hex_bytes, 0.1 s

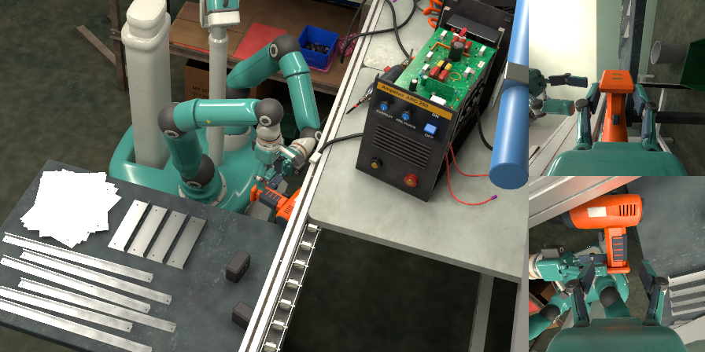R 108 1552 1389, 7 100 -5, -58 0 -82, 72. L 107 1630 1434, -57 1 -82, -1 100 2, 54. Camera 2342, 4 74 67, 100 -6 0

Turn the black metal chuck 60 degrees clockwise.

8037F986C8008008004088008008008008008008B4
